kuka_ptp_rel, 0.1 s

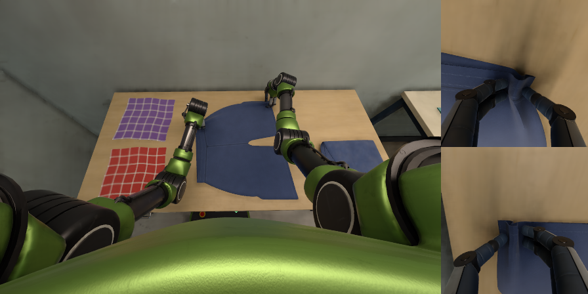R joints 13 37 54 17 -54 153, 735 -348 838, 0 0 -100, -99 -14 0, 23, tips 0 -21 146, 12 19 146, -12 19 146. L joints -19 17 86 -19 -67 -151, 613 70 838, 1 0 -100, 99 14 1, 24, tips 0 21 146, 12 -19 146, -12 -19 146. Torso joints 628. Base. Camera 94 -5 1611, 42 -3 -91, -8 -100 0

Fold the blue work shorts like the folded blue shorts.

R: PTP_REL {A1 0.07, A2 -0.42, A3 0.69, A4 -0.01, A5 -0.28, A6 0.02}
R: GRIP(15.2)
R: SET_thumb({thumb_x 0.0, thumb_y 1.4, thumb_z 0.0})
R: SET_index({index_x 0.0, index_y -1.2, index_z 0.3})
R: SET_middle({middle_x 0.0, middle_y -1.2, middle_z 0.3})
L: PTP_REL {A1 -0.11, A2 -0.25, A3 0.37, A4 -0.05, A5 -0.14, A6 0.07}
L: GRIP(14.7)
L: SET_thumb({thumb_x 0.0, thumb_y -1.8, thumb_z 0.1})
L: SET_index({index_x 0.0, index_y 2.2, index_z 0.1})
L: SET_middle({middle_x 0.0, middle_y 1.7, middle_z 0.1})
